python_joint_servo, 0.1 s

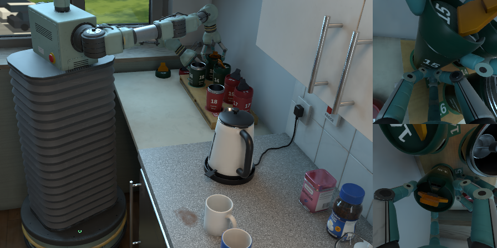R joints 95 15 -98 36 -120 96 62, 723 -231 1000, 21 -9 -97, -33 93 -16, 76, tips 0 -47 146, 41 23 146, -39 22 146. L joints 65 -8 -63 44 -121 44 -64, 685 -208 920, 42 -71 -57, -18 -68 71, 1, tips 0 -3 142, 2 -12 146, -7 -8 148. Torso joints 381. Base. Camera -810 -1651 1827, 60 62 -51, 74 -66 6
right.servo_j([1.652, 0.256, -1.719, 0.620, -2.090, 1.672, 1.086])
right.gripper.move(0.076)
right.move_thumb(0.000, -0.047, 0.146)
right.move_index(0.041, 0.023, 0.146)
right.move_middle(-0.039, 0.022, 0.146)
left.servo_j([1.142, -0.141, -1.102, 0.762, -2.116, 0.773, -1.122])
left.gripper.move(0.001)
left.move_thumb(0.000, -0.003, 0.142)
left.move_index(0.002, -0.012, 0.146)
left.move_middle(-0.007, -0.008, 0.148)
torso.move(0.381)
base.move(0.000, 0.000, 0.000)

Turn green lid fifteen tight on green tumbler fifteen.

right.servo_j([1.640, 0.231, -1.724, 0.578, -2.101, 1.678, 1.156])
right.gripper.move(0.061)
right.move_thumb(0.000, -0.014, 0.136)
right.move_index(0.001, 0.006, 0.131)
right.move_middle(-0.009, -0.003, 0.133)
left.servo_j([1.148, -0.169, -1.091, 0.719, -2.088, 0.760, -1.165])
left.gripper.move(0.041)
left.move_thumb(0.000, -0.021, 0.128)
left.move_index(-0.027, 0.015, 0.116)
left.move_middle(0.029, 0.016, 0.114)
